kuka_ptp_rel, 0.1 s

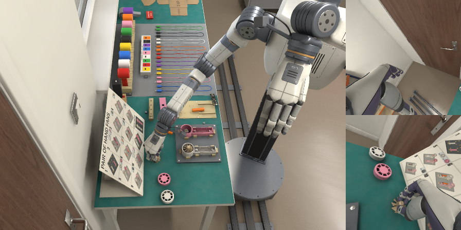R joints -7 27 7 83 24 -42 5, 461 -451 27, 0 -1 -100, 97 -23 0, 7, tips 15 35 124, 24 57 126, 5 56 124, -10 40 60, -21 41 55. L joints 126 -3 -83 50 -95 95 -128, 597 -68 758, 0 0 -100, -100 0 0, 96, tips 15 12 123, 21 -106 124, 4 -106 125, -13 -107 122, -28 -104 102. Torso joints 861. Base. Camera 1110 -102 1342, -55 -23 -80, -41 91 2

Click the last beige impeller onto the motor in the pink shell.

R: PTP_REL {A1 -0.13, A2 0.10, A3 0.12, A4 0.52, A5 -0.01, A6 -0.41, A7 0.15}
R: GRIP(0.0)
R: SET_ring({ring_x 0.1, ring_y 1.1, ring_z -1.5})
